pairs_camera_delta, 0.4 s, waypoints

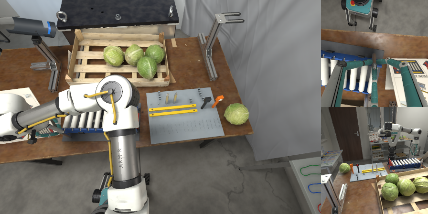R -493 120 749, -5 40 91, -94 -32 9, 9, tips 0 -12 197, 10 5 198, -9 5 198. Base. Camera 868, 3 -41 -91

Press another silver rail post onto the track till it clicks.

position x=+0 y=+4 z=+10 grip=+17 thumb thumb_x=+0 thumb_y=+22 thumb_z=-9 index index_x=-30 index_y=-18 index_z=-16 middle middle_x=+30 middle_y=-19 middle_z=-17
